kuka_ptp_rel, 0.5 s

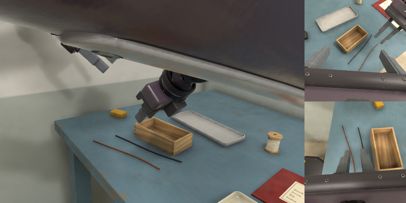R joints 70 18 -78 83 -57 4 -131, 493 139 122, -3 68 -73, 99 13 8, 22. L joints -5 54 28 126 -80 -7 -107, 469 282 221, 59 -46 -67, -61 -79 0, 110. Torso joints 736. Camera 170 -306 345, 57 75 -33, 80 -59 5

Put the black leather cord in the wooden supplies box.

R: PTP_REL {A1 1.35, A2 -13.76, A3 -4.85, A4 -24.56, A5 0.30, A6 10.17, A7 -7.41}
R: GRIP(17.7)
L: PTP_REL {A1 0.05, A2 0.03, A3 -0.06, A4 0.25, A5 -0.02, A6 -0.10, A7 0.24}
